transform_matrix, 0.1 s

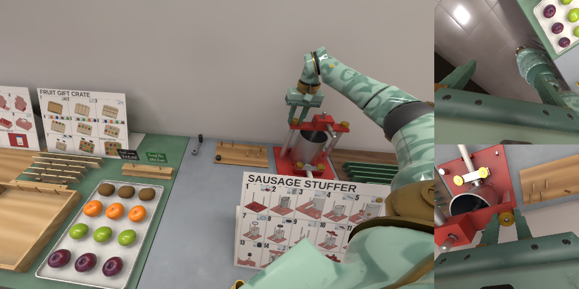R 447 -575 228, -1 1 -100, 61 79 0, 28. L 301 442 342, 1 0 -100, 0 -100 0, 110. Base. Camera 116 -41 626, 63 -36 -69, -49 -87 0
right matrix: -0.790 0.613 -0.009 0.447 0.613 0.790 0.011 -0.575 0.014 0.003 -1.000 0.228; gripper: 0.028
left matrix: 1.000 -0.001 0.005 0.301 -0.001 -1.000 -0.004 0.442 0.005 0.004 -1.000 0.342; gripper: 0.110
base: 0.000 0.000 0.000

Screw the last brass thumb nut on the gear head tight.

right matrix: -0.804 0.595 -0.010 0.446 0.595 0.804 0.011 -0.575 0.015 0.003 -1.000 0.229; gripper: 0.018
left matrix: 1.000 -0.001 0.005 0.301 -0.001 -1.000 -0.004 0.443 0.005 0.004 -1.000 0.342
